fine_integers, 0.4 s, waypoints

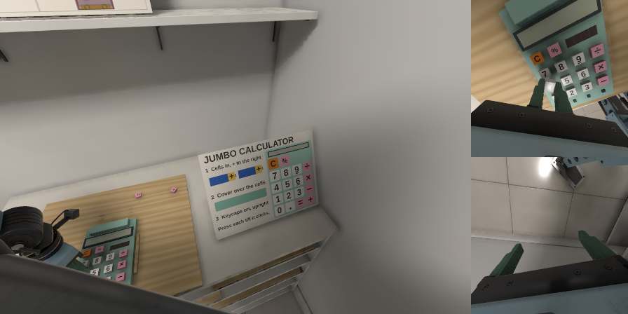R 40 -337 445, 1 0 -100, 62 79 0, 110. L 211 490 866, 1 -1 -100, -14 -99 1, 19. Base. Head 12 41. Camera 111 18 1440, 74 16 -66, 21 -98 0
4013,-33743,44477,10279,29633,52,11000,21052,49041,86589,31271,-2228,142,1944,0,0,0,2100,7150

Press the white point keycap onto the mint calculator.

3955,-33810,44549,10279,29635,51,11000,16996,44087,86589,29023,-11757,129,0,0,10,0,2101,7152
